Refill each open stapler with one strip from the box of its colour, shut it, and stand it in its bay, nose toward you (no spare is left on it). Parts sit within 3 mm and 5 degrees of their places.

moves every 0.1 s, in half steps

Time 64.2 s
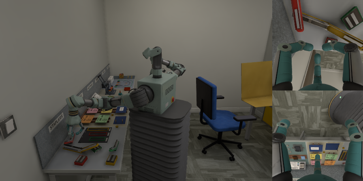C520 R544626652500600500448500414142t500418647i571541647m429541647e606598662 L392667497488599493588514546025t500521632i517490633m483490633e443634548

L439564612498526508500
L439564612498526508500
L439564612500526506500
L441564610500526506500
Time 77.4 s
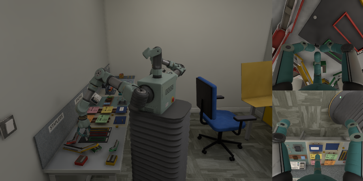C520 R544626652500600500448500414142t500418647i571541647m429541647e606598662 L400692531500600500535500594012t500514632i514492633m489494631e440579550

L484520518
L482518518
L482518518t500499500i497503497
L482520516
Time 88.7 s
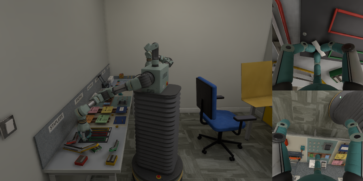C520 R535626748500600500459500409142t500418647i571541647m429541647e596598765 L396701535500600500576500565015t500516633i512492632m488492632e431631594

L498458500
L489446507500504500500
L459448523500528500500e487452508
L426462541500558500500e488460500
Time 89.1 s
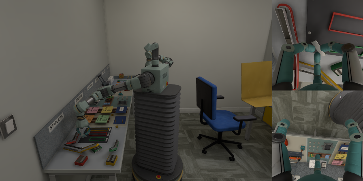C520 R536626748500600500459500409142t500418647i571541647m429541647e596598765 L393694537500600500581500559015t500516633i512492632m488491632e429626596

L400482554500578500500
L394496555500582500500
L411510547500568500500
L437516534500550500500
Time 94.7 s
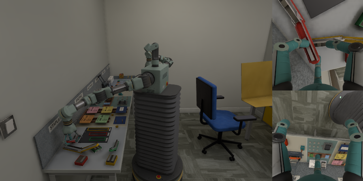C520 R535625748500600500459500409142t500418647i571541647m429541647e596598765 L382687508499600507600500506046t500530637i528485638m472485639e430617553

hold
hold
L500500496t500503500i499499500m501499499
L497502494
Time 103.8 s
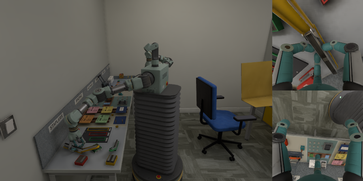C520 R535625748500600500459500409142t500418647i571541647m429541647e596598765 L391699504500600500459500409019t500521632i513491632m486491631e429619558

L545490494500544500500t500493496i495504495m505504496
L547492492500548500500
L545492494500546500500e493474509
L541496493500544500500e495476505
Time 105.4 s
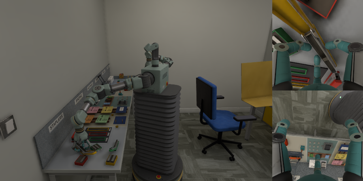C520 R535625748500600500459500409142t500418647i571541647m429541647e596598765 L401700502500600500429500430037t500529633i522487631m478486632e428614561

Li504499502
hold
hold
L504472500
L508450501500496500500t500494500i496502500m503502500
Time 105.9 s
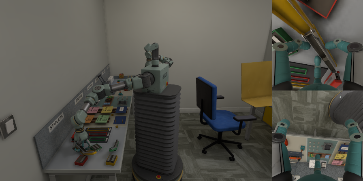C520 R535625748500600500459500409142t500418647i571541647m429541647e596598765 L401700502500600500429500430041t500529633i524486633m476486632e428614561

L516436502500476500500t500493500i496503500m504502500
L526442505500452500500i496503500m504502500
L530460504500422500500t500501500i499500500m501500500
L528476505500400500500t500497498i493504496m506504497
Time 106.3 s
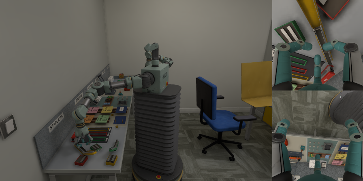C520 R535625748500600500459500409142t500418647i571541647m429541647e596598765 L404691503500600500441500419031t500523633i520489633m479488632e426607565

L526488503500386500500t500499500i498501500m502501500
L524494503500380500500t500496498i494504497m506503497
L526496503500380500500t500491496i488507493m512507493e500526518
L528500505500380500500t500500501i502499501m499499501e500526516
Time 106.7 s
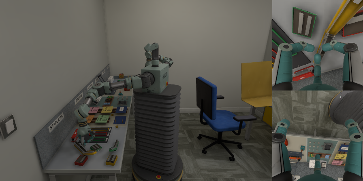C520 R535625748500600500459500409142t500418647i571541647m429541647e596598765 L409689504500600500510500401016t500518630i513493629m486492629e426611569

L532500504500380500500e501526520
L532504506500378500500m493496505e502530518
L534504504500378500500
L532504504500378500500
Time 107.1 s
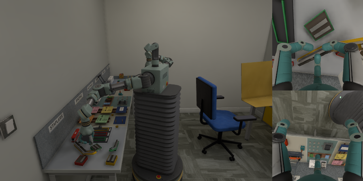C520 R535626748500600500459500409142t500418647i571541647m429541647e596598765 L413690505500600500572500430026t500521633i518490632m482489632e426615572

L534504504500380500500
L533504506500380500500
L533504506500380500500
L534504504500380500500
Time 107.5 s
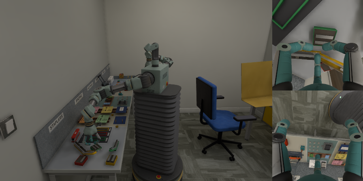C520 R535625748500600500459500409142t500418647i571541647m429541647e596598765 L419691506500600500600500493026t500521633i518490632m482489633e427621574

L532504504500380502500
L530506504500384502500e507528509
L526512503502402500500
L520514502502426500500
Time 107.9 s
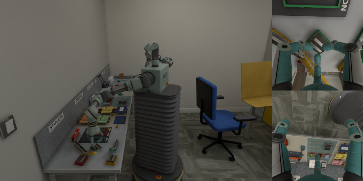C520 R535625748500600500459500409142t500418647i571541647m429541647e596598765 L424692506500600500583500555026t500521633i518490632m482489633e428626576

L514514502500456500500
hold
hold
hold
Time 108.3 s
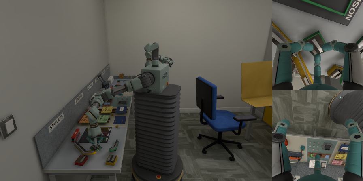C520 R535626748500600500459500409142t500418647i571541647m429541647e596598765 L425694507500600499571500570026t500521633i518490632m482489633e429629576

hold
L502510498
L502520498502502500500
L502524498
L500518498
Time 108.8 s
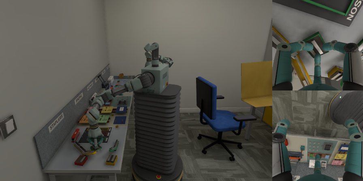C520 R535626748500600500459500409142t500418647i571541647m429541647e596598765 L425697507500600500572500570026t500521633i518490632m482489633e430631576

L497510494
L495504491
L495502493
hold
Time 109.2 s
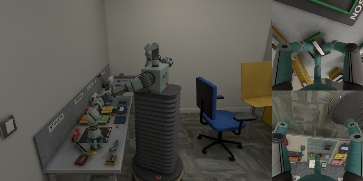C520 R536626748500600500459500409142t500418647i571541647m429541647e596598765 L424698506500600500572500570025t500521633i518490632m482490632e430632575

L502502500i501499501m499499501
L504502502m498499501
L506502503t500492500i494503501m506503501
Lt500498499i499500500m501500500
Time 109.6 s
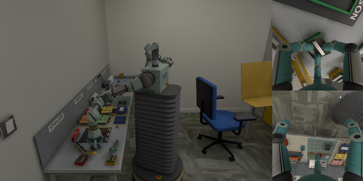C520 R535626748500600500459500409142t500418647i571541647m429541647e596598765 L425698506500600500572500570025t500521633i518490632m482490632e430632575

Lt500498499i498501499m502501499
Lt500499499i499501499m502501499
hold
hold
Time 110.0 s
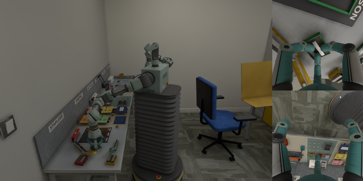C520 R535626748500600500459500409142t500418647i571541647m429541647e596598765 L425698506500600500572500570016t500516632i514492631m487492631e430632575

hold
Lt500499500
Li499500501
hold
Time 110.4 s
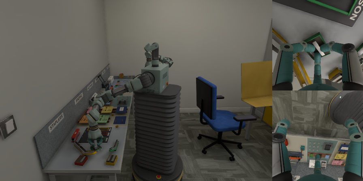C520 R535626748500600500459500409142t500418647i571541647m429541647e596598765 L425699506500600500572500570015t500515632i514492630m487492631e430632575

hold
Lt500499500i499501500m501501500
Lt500498501i499501501m501501502
Lt500496501i497502501m502502502
Lt500501501m500500501
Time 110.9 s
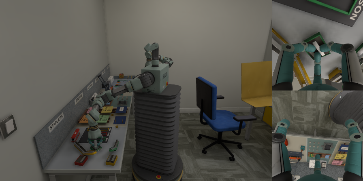C520 R535626748500600500459500409142t500418647i571541647m429541647e596598765 L425698506500600500572500570012t500514633i512492632m488493633e430632575

Lt500500499i500501500
Lt500498498i499502498m502502498
Lt500498499i499501498
hold
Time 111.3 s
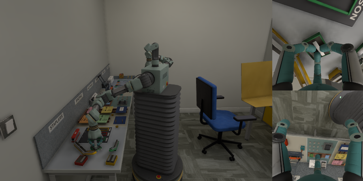C520 R535626748500600500459500409142t500418647i571541647m429541647e596598765 L425699506500600500572500570011t500514632i511493632m489493632e430632575

hold
hold
Li500501500
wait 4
L500500498
hold
hold
L502490498
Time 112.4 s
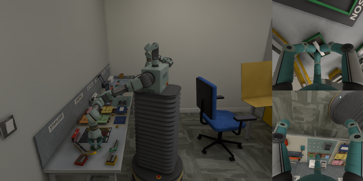C520 R535626748500600500459500409142t500418647i571541647m429541647e596598765 L425699506500600500572500570011t500514632i511493632m489493632e430632575

L504482499500502500500
L516474502500510500500
L533472510500524500500
L560474520500544500500
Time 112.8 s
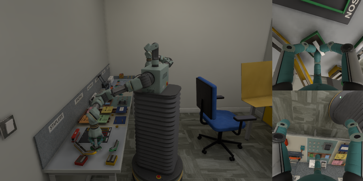C520 R535625748500600500459500409142t500418647i571541647m429541647e596598765 L427695507500600500575500566011t500514632i511493632m489493632e429630576

L587480531500564500500
L608486538500578500500
L616488541500586500500
L616490539500588498500
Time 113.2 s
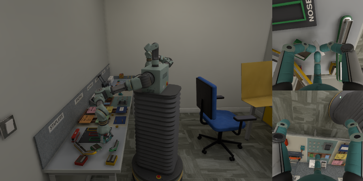C520 R535626748500600500459500409142t500418647i571541647m429541647e596598765 L442693512499600500595501532011t500514632i511493632m489493632e427624579

L610494538500584498500
L583508529500564498500
L554522517500540498500e503506494
L527524507502520498500t500497498
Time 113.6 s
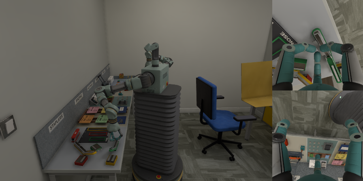C520 R536626748500600500459500409142t500418647i571541647m429541647e596598765 L457694518500600500600500492011t500514632i511493632m489493632e427622579

hold
hold
hold
hold
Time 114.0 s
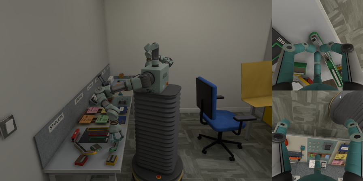C520 R535626748500600500459500409142t500418647i571541647m429541647e596598765 L459696518500600500599500489011t500514632i511493632m489493632e427623578

L500502498
L500506498
L500510498
L500510498
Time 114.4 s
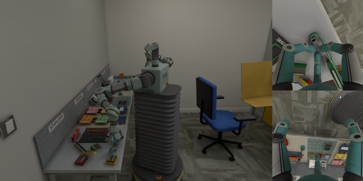C520 R535626748500600500459500409142t500418647i571541647m429541647e596598765 L459697518500600500599500489011t500514632i511493632m489493632e427624578

hold
Lt500498499i500501500m500502499
Lt500499500m500501500
Lt500501500i501500500m499500500
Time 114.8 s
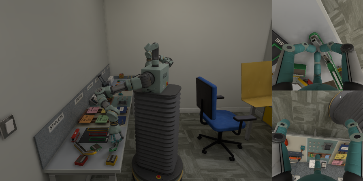C520 R535626748500600500459500409142t500418647i571541647m429541647e596598765 L458698518500600500599500489011t500514633i511493632m489493632e428625578

Lt500502500i502499500m498499500
Lt500503500i503498500m497498500
hold
Lm498499501
Li501500501
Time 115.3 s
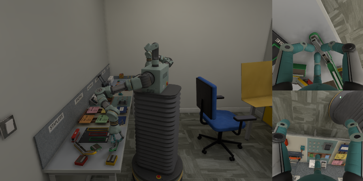C520 R535626748500600500459500409142t500418647i571541647m429541647e596598765 L458698518500600500599500489018t500517633i514491633m486491633e428625578

Li501500501
Lm499500500
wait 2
L503480492
L503460478504500500500t500504500i504498500m496498500
L507444446514500500500t500505500i505498500m495498500
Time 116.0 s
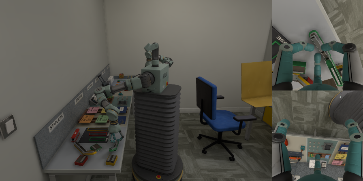C520 R535626748500600500459500409142t500418647i571541647m429541647e596598765 L458694516500600501599500489022t500519633i516490633m484490632e427622577

L511440413524500499500t500503500i503498500m497498500
L513438383532500498500t500507500i506496500m494496500
L510438370535500496500t500503500i503498500m497498500
L508444374535500496500t500510501i509495500m491495500
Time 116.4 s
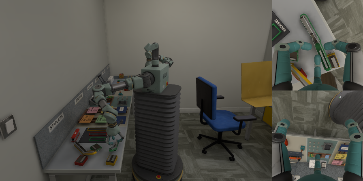C520 R535625748500600500459500409142t500418647i571541647m429541647e596598765 L460684498502598519599501489034t500525633i521487633m478487633e430610552

L504456388531500496500t500507500
L503488412521500497500
L498520433i502499500
L498542453
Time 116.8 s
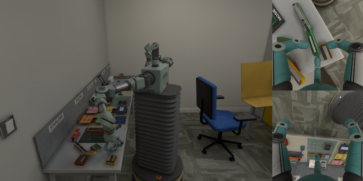C520 R535625748500600500459500409142t500418647i571541647m429541647e596598765 L460683484504595531599500489048t500532633i528484633m472484633e440606531

L496548467
L499542490
L504532513t500497500i497502500m503502500
L504518529t500498500i497502499m503502499
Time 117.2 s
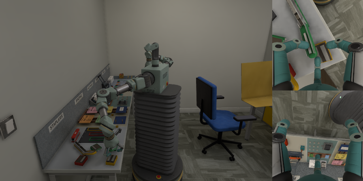C520 R535625748500600500459500409142t500418647i571541647m429541647e596598765 L460690482503595531599500489046t500531633i526485633m473484632e443611528

L502508531t500498500i498501500m503502500
L501498522t500497500i497502500m503502500
L499494512i496502500m504502500
L500492504t500496500i496502500m504502500
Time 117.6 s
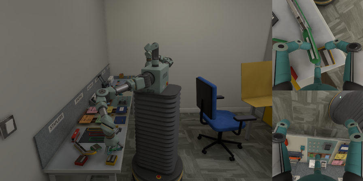C520 R535625748500600500459500409142t500418647i571541647m429541647e596598765 L459690486503595530599500489038t500528633i523487633m477487632e440612531

L498492500t500497499i498501499m502501499
L498492498t500496498i496502498m504502498
L498490498
L500482502t500496498i495503497m505503497
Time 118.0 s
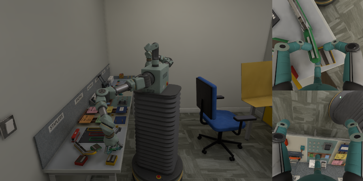C520 R535625748500600500459500409142t500418647i571541647m429541647e596598765 L459689486504595531599500489031t500523631i520488631m479488631e440611532

L499472508t500499500i497501499m503501499
L501458520t500499500i496502498m504502498
L502452531496500501500t500499500
L503454543475500503500t500496499i495503498m505503498
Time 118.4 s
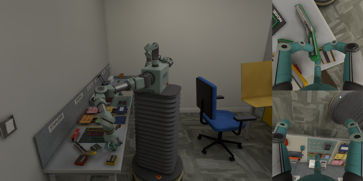C520 R535625748500600500459500409142t500418647i571541647m429541647e596598765 L459683489503596529599500489025t500521630i517490629m483490630e438607534

L506464551451500506500t500496499i496502499
L507474559429500507500t500496499i496502499m504502499
L510480566416500508500t500497500m504502499
L512488568414500509500i496501499m505501499
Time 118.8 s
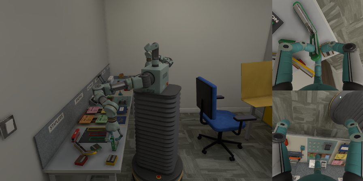C520 R535626748500600500459500409142t500418647i571541647m429541647e596598765 L459679498499599490599500489018t500517630i515493629m484493630e428611560

L514496568414500507500i496501499
L514504564435500506500t500499500
L514510564
L513516560486500502500
